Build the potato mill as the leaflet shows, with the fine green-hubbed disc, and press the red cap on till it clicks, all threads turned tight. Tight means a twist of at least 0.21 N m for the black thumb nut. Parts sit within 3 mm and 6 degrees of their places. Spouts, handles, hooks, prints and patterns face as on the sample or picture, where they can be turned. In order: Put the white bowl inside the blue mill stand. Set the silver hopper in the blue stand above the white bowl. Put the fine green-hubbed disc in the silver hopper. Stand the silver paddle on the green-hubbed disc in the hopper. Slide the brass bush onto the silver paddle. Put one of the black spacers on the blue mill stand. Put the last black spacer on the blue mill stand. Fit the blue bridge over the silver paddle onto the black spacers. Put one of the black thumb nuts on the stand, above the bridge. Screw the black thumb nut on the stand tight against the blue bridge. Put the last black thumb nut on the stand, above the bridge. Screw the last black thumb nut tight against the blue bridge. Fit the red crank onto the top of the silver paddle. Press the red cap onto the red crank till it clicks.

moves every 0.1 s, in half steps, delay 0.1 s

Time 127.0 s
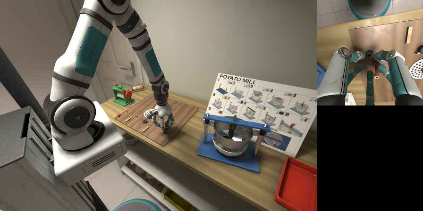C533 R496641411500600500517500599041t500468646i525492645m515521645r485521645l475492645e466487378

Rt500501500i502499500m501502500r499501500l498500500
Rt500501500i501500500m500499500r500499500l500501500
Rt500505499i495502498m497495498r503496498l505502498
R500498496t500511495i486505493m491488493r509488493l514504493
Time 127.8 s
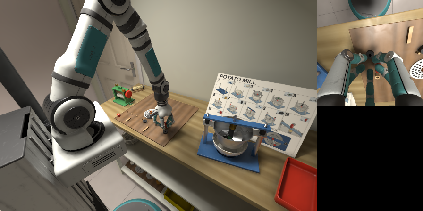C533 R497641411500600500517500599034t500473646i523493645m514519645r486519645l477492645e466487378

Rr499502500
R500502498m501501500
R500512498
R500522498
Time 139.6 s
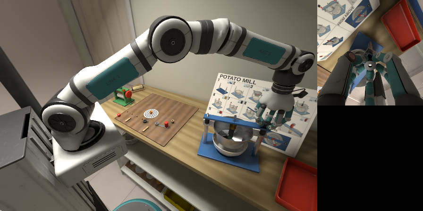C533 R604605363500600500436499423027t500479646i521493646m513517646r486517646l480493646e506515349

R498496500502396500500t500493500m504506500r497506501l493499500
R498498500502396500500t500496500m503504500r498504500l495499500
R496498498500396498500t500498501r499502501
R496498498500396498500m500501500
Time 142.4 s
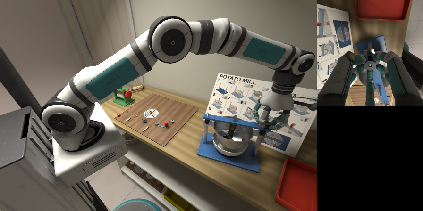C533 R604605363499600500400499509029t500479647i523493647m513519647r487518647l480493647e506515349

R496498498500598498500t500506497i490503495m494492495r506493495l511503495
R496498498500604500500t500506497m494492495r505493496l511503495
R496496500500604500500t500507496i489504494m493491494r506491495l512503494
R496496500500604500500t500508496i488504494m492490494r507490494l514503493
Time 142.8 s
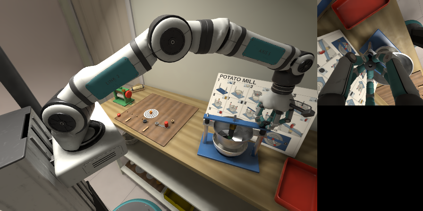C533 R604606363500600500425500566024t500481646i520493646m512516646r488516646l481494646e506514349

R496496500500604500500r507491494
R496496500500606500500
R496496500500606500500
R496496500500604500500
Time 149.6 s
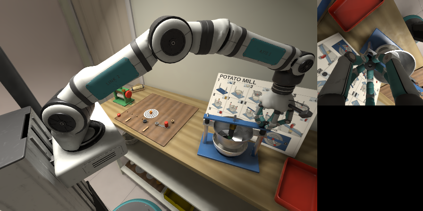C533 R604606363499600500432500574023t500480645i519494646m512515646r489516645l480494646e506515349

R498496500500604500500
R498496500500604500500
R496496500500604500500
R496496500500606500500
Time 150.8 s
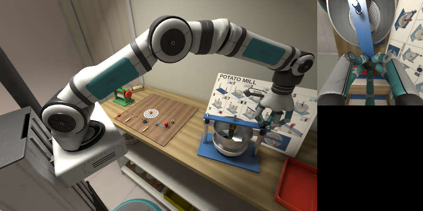C533 R604606363500600500600500493023t500480645i519494646m512516645r488516645l480494646e506515349

R498496500500606500500
R496496500500606500500
R496496500500604500500
R496496500500604500500
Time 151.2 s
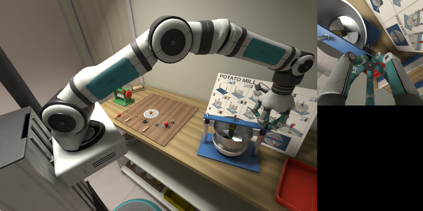C533 R604606363500600500564500424023t500480645i519494646m512516645r488516645l480494646e506515349

R496496500500604500500
R498496500500604498500
R498496500500604498500
R496496500500604500500
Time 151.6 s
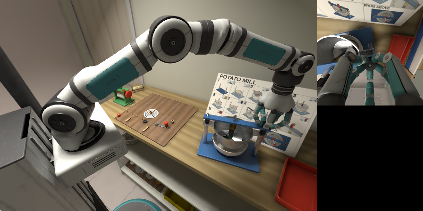C533 R604606363500600500491500400023t500480645i519494646m512516645r488516645l480494646e506515349

R496496500500606500500
R498496500500606500500
R498496500500604500500
R496496500500590500500
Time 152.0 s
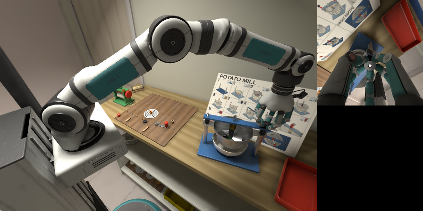C533 R604606363500600500422500437023t500480645i519494646m512516645r488516645l480494646e506515349

R496496500500552500500
Rt500506497i487503493m492491495r507493496l514503493
hold
hold
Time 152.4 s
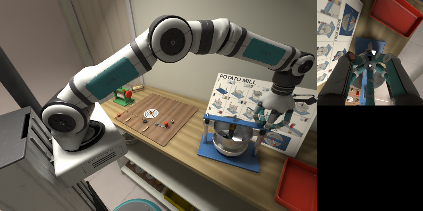C533 R604606363500600500406500466023t500480645i519494646m512516646r488516645l480494646e506514348

R498494500t500504498i492502496m495494496r504495497l509502495
R498494500498492500500t500501500i498501499m499499499r501499499l502501499
R498494500500456500500t500499500i501500500m500501500r500501500l499500500
R498494500500418500500r500501500
R496494500500400500500t500499500i500499500m500500499l499500500
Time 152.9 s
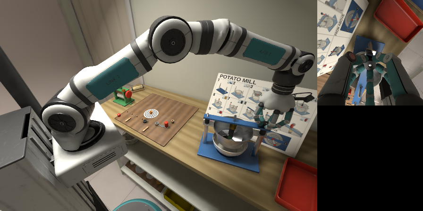C533 R604606363500600500417500445026t500479646i520494646m512517646r487517646l479494646e506515349

R496496500500396500500i501499499m501501499r500501499
R496498500500394500500t500496500i503498499m503503499r499503499l497499500
R498500500500394500500t500496499m504504500r498503499l496499500
R498498500502396500500i503499500m503503500r498502500l497499500
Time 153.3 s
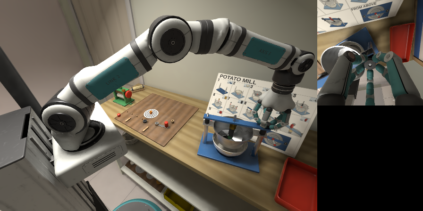C533 R604605363500600500481499402030t500477646i522493645m514519645r487519645l478494646e506515349

R496498500502396500500t500498500i503499501m502502501r498502501l497499500
R496498498500396498500t500498501i503499501m501502501r499502501l498499500
R496498498500396498500r499502501l498499500
R496498500500396500500r499502501
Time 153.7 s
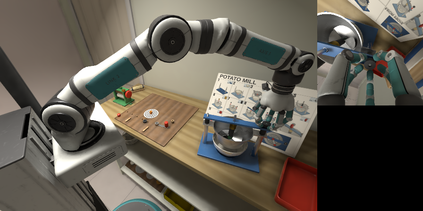C533 R604605363500600500557500417037t500473646i525492646m516522646r485521646l474492646e506514349

R498498500500396500500t500499501
R498498500500396500500
R496498500500396500500
R496498500500396500500
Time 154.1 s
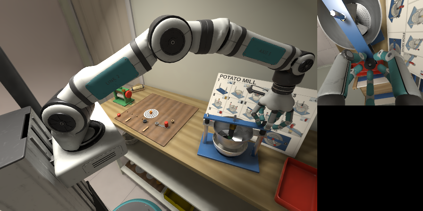C533 R604606363500600500598500482039t500472647i526491646m516522646r484522646l473492646e506514349

R498496500500396500500
R498498500500396500500
R496498500500396500500
R496498500500396498500
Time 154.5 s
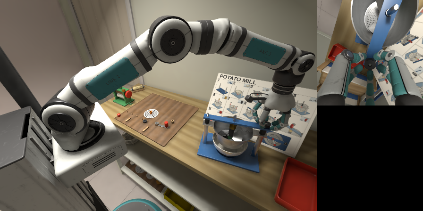C533 R604606363500600500582500558040t500472647i526491646m516522646r484522646l473492646e506515349

R498498500500394498500
R498498500500394500500
R496498500498396500500
R496498500500396500500
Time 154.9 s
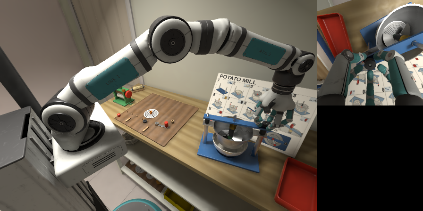C533 R604606363500600500515500599040t500472647i526491646m516522646r484522646l473492646e506515349

R496496500500396500500
R498496498500396498500
R498498500500396498500
R496498500500396500500t500501500
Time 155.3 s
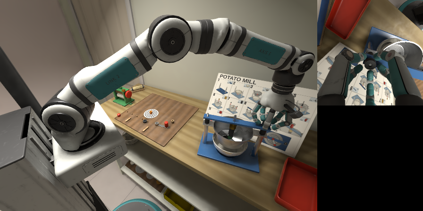C533 R604605363500600500440500580040t500472647i526491646m516522646r484522646l473492646e506514349

R496498500500396500500t500505500i497501500m498497500r502497500l503500500
R498498500500396500500t500505500i496501500m497496500r502496500l504501500
R498500498500424500500t500505500r503496500
R496500500500466500500t500505500i496502500m497496500r503496500l504501500
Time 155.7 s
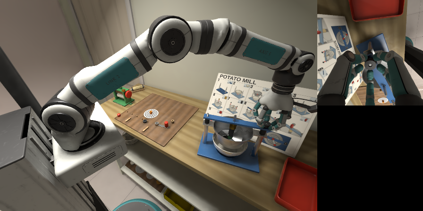C533 R604606363500600500401500516033t500476647i524492646m515520647r485520646l476492646e506515349

R496498500500520500500i496502500m497496500r503496500l504501500
R498498500500570500500t500502500m498497500l504501500
R498498500500598500500t500503498i497501498m498497498r502497498l503501498
R496498500500604500500t500507496i493502496m494493495r505493495l507502496
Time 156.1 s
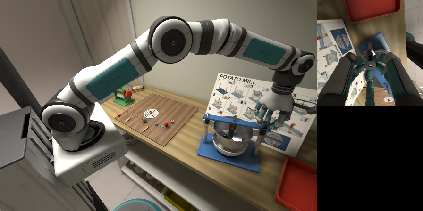C533 R604606363499600500409499542026t500479647i520494647m513517647r488517647l479493647e507515349

R496498500500604500500t500509495i490503494m492491493r506491493l510503494
R498498500500604500500i490503494r506491494
R498496500500604500500m492491494l510503495
R496496500500604500500
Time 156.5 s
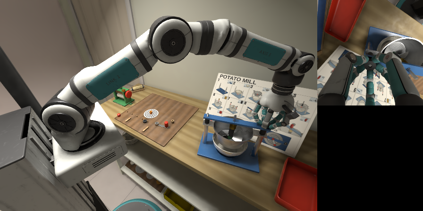C533 R604606363499600500466500594023t500481646i519494645m512516646r489516645l480494645e506515349

R498496500498606500500
R498496500498606500500
R498496500500604500500
R496496500500604498500
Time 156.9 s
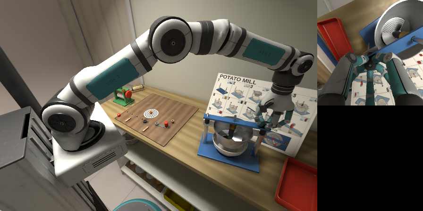C533 R604606363500600500544501590023t500481646i519494645m512516646r488516645l481493645e506515349

R498496500500604500500
R498496500500604500500
R498496500500604500500
R496496500500604498500
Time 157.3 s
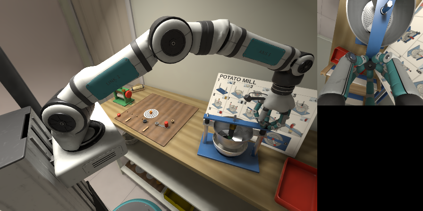C533 R604606363500600500595500532023t500480646i519494645m512516646r488516645l480493645e507515349

R496496500500606498500
R498496500500606500500
R498496500502604500500
R498496500500604500500
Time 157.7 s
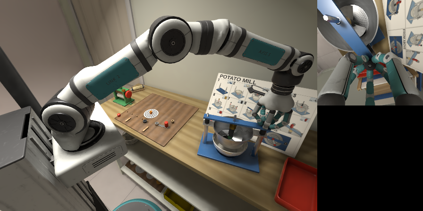C533 R604606363500600500589500454023t500481646i519494645m512516645r488516645l480493645e506515349

R496496500500604500500
R496496500500604500500
R498496500500604500500
R498496500500604500500t500509495i491502496m492492494r507492495l510504495
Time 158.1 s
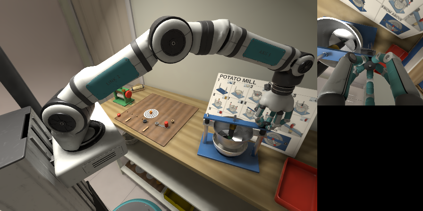C533 R604606363499600500530500405023t500481646i519494645m512516646r488516645l480493645e506515349

R496496500500604498500
R496496500500604498500
R498496500500606500500
R498496498500606500500
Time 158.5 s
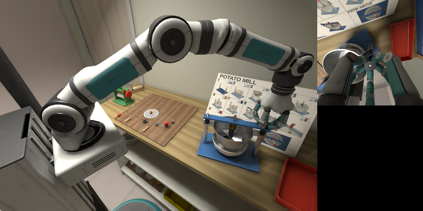C533 R604606363500600500453500412023t500481646i519494645m512516646r489516645l480494645e506515349

R496496498500604500500
R496496500500590500500
R496496500500552500500
hold
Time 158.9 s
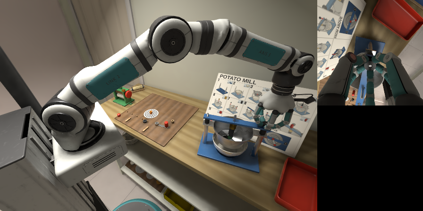C533 R604606363500600500407500463023t500481646i519494645m512516646r489516645l480494645e506515349

Rt500506497i494501497m493494495r504494496l507502496
Ri495500498m493495496r504494497l506502497
hold
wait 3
R496494500t500504498i496500498m496496497r503496498l504501498
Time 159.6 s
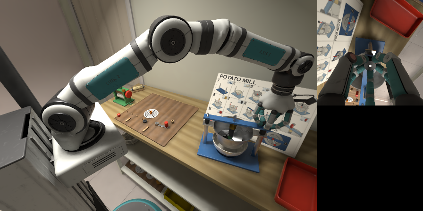C533 R604606363500600500406500465024t500481646i519494645m512516645r488516646l480494645e506515349

R496492500500494500500t500501500i499500500m499499500r501499500l501500500
R496492500500456500500t500499500i501500500m500501500r500501500l499500500
R496494500500416500500m500501500r500501500
R496496500500400500500t500499499i501499499m501501499r500501499l499500499
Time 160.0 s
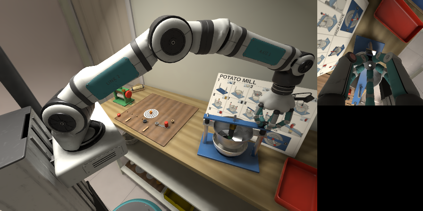C533 R604606363500600500417500445026t500479646i521494646m512517646r487517646l479493646e506515349

R498498500500396500500m501501500r499501500
R498498500500396500500t500497500i503498500m503503500r498503500l496499500
R496498500500396498500t500494500i505498501m503504501r497504500l495499501
R496498500500396498500r497504500l496499501
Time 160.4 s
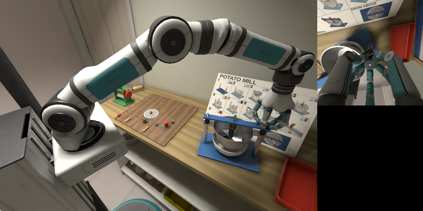C533 R604606363500600500480500402031t500477646i522493645m514519646r486519646l477493645e506515349

R496498500500396500500m502503501
R498498500500396502500r499502501
R498498500500396500500l499499501
R498498500500396500500
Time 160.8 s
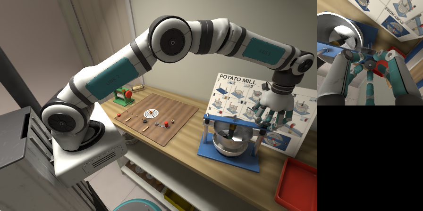C533 R604606363500600500556500417039t500472646i526491646m516522646r484522646l474492646e506515349

R496496498500396500500
R496498498500394500500
R496498500500394500500
R496498500500396500500
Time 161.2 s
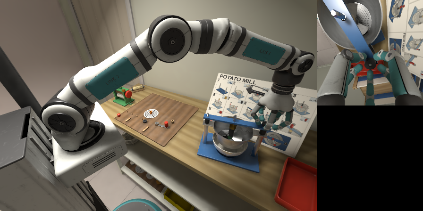C533 R603606362500600500599500483040t500472646i526491646m516522647r484523647l473491647e506514349

R498498500500396500500
R498498500500396500500
R496498500500396500500
R496496500500396500500
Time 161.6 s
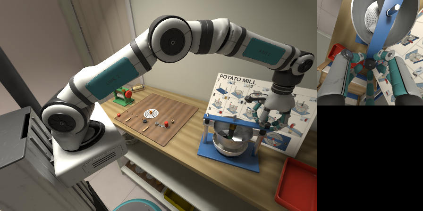C533 R604606363500600500581500558040t500472646i526491646m516522647r484523647l473491647e506515349

R498496500500396500500
R498498500500396500500
R498500500500396500500
R496498500500396500500
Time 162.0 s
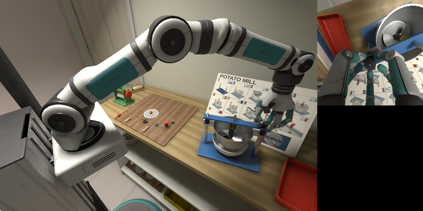C533 R604606363500600500515500599040t500472646i526491646m516522647r484523647l473491647e506515349

R496496500500396500500
R498496500500396498500
R498498500500396498500
R496498498500396500500m500499500r501499500l501501500
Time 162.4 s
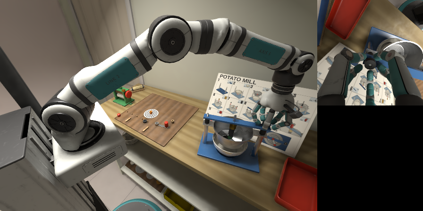C533 R604606363500600500440500580040t500472646i526491646m516522647r484523647l473491647e506515349

R496498498500396500500t500503501i497501501m498497500r503496500l504502500
R498500500500396500500t500507501m497496500l505502500
R496500500500422500500t500505500i496502500m497496500r503495500l505502500
R496500500500466500500t500505500i495502500m497496500r503495500l505501500
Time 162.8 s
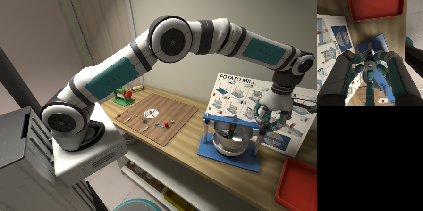C533 R604606363500600500401500516033t500476647i524492647m515520647r486520647l477493647e506515349

R498498500500518500500t500504500i495502500m497496500r503496500l505501500
R498498500500566500500t500505498i494502497m497496497r503495497l506502497
R496498500500592500500t500509495i489504493m493491493r507490493l512504493
R496498498500598500500t500510494i486504491m491489491r508488491l515504491
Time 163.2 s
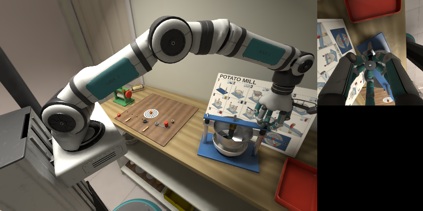C533 R604606363500600500408500540025t500480647i520494647m513516646r488516647l480494647e506515349

R496496498500598500500t500511494i485505492m491488492r509488492l516504491
R496496500500598500500t500512494i484505491m489487491r510486490l518504490
R496496500500598500500t500513493i483505490m489486490r511485489l519504489
R496496500500598500500
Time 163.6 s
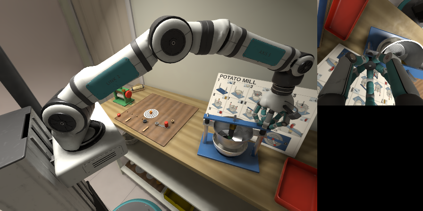C533 R604606363500600500460500592022t500481646i519494645m512515645r489515645l481495646e506515349

R496494500500598500500
R496494500500598500500r511486490
R496496500500572500500
R496494500500532500500
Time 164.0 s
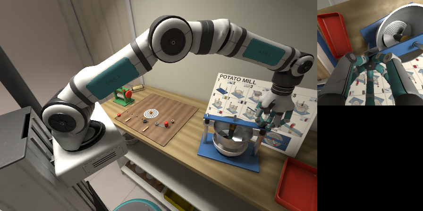C533 R604607363500600500530500595022t500481646i519494645m512515645r489515645l481495646e506515349

Rt500511494i486503492m490489492r509488492l516503491
Rt500509495i488503493m492491494r508490493l514502492
Ri489502494m492492495r507491494l513502493
hold
Ri488502494m492491494
R496494500
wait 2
R496494500500544500500
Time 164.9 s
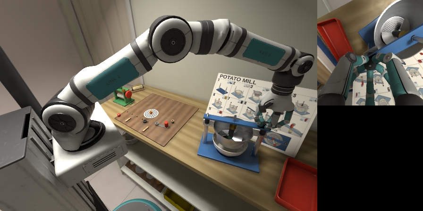C533 R604606363500600500537500593023t500481646i519494645m512516645r489516646l481495646e506515349

R496494500500588500500
R496494500500602500500i487503493m491490493r508490493l515502492
R496494500500604500500t500511493i484504491m489488491r510487491l518503490
R496494500500604500500t500513493i482504490m488486490r511486490l520504489
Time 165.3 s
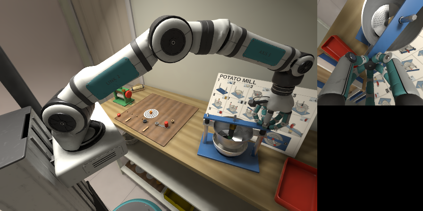C533 R604606363500600500578500562023t500481646i519494645m512516645r489516645l481495646e506515349

R496494500500604500500
R496494500500574500500
R496494500500530500500l519503489
Rt500510495i486503493m490490493r509489493l516502492
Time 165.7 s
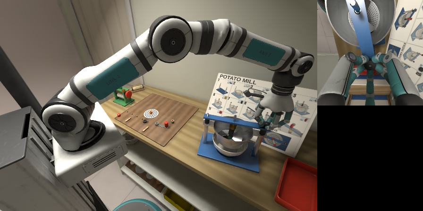C533 R604607363500600500600500497022t500481645i519494645m512515645r489515645l481495646e506515349

Rt500509496i488502494m492492494r507491494l513501493
R496494500500502500500
R496494500500532500500
R496494500500572500500t500509495l514502493
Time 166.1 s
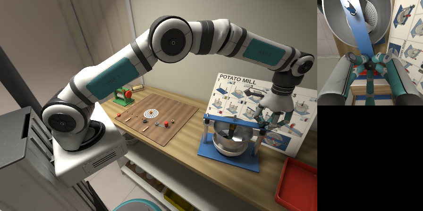C533 R604607363500600500600500490023t500481646i519494645m512516645r489515646l481494646e506515349

R496494500500596500500
R496494500500604500500t500511494i486503493m490490493r509489493l516503491
R496494500500604500500t500513493i483504491m488487491r510487491l519504489
R496494500500604500500i482504490m488487490r511486490
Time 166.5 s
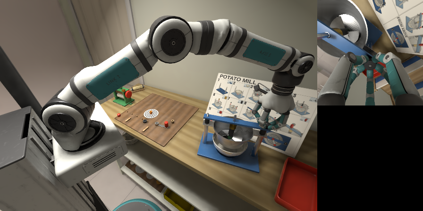C533 R604607363499600500568500427023t500481646i519494646m512516645r489515646l481494646e506515349

R496494500500584500500
R496494500500544500500t500513492
Rt500512493i485503492m490489492r509489492l517503490
Rt500509495i488502494m492492494r507492494l514502493
